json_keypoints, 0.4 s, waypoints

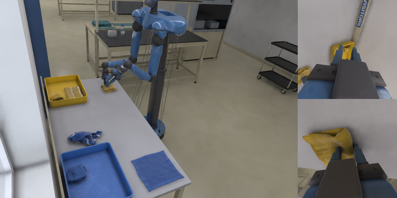R 419 -169 841, -2 17 -98, 11 -98 -18, 43. L 536 257 1128, 76 -1 -64, 64 0 76, 30. Base. Camera 1051 1846 2045, -43 -73 -54, -89 44 11
{"right": {"points": [421.6, -190.1, 958.8, 415.8, -138.3, 846.3, 422.6, -199.9, 835.2]}, "left": {"points": [444.5, 257.7, 1204.9, 552.2, 257.1, 1146.5, 520.3, 257.0, 1108.6]}, "base": [0.0, 0.0, 0.000]}

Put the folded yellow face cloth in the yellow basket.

{"right": {"points": [421.8, -196.8, 955.5, 416.9, -147.3, 845.1, 420.3, -177.9, 835.9]}, "left": {"points": [444.8, 257.7, 1205.1, 552.4, 257.2, 1146.5, 520.4, 256.9, 1108.7]}, "base": [-0.1, 0.0, 0.000]}
